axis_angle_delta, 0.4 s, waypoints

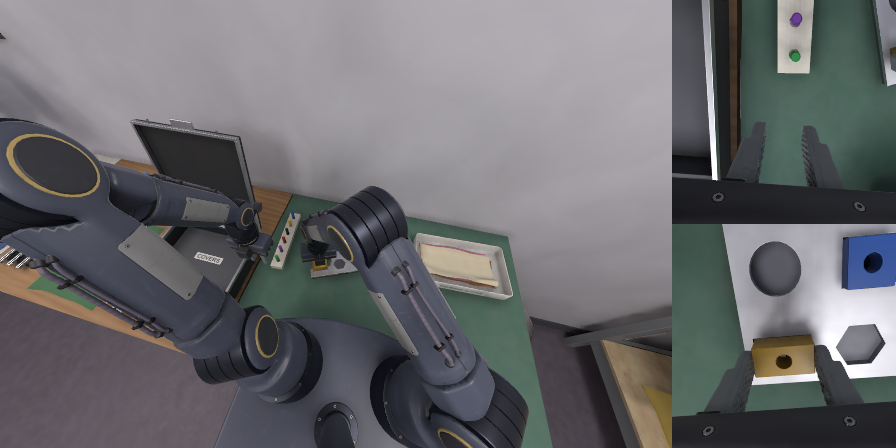R 371 159 843, 0 1 -100, 40 -92 -1, 51. L 298 325 947, 0 0 -100, -1 -100 0, 30. Base. Head 14 54. Camera 43 20 1576, 57 14 -81, 24 -97 0

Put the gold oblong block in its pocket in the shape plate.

right position: 0.0 0.0 -0.6; gripper: 4.1
base: 0.0 0.0 0.0
head: 0.1 -0.1
